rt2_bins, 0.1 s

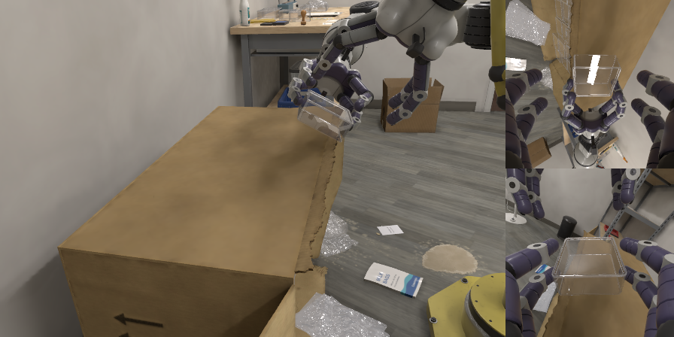R 627 -203 846, 48 87 -14, 81 -37 46, 107, tips 29 -67 234, 29 66 235, -29 71 235, -29 -72 235. L 612 -86 911, 29 -57 -77, 79 -31 53, 169, tips 29 97 235, 29 -97 235, -29 -96 235, -29 97 235. Camera 1073 710 1130, -23 -88 -42, -96 27 -4

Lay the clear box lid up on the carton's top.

0 143 122 125 132 136 119 119 128 128 128 128 128 128 128 127 128 128 129 128 125 134 137 128 128 128 42 128 128 128 128 128 128 128 128 128 128 128 128
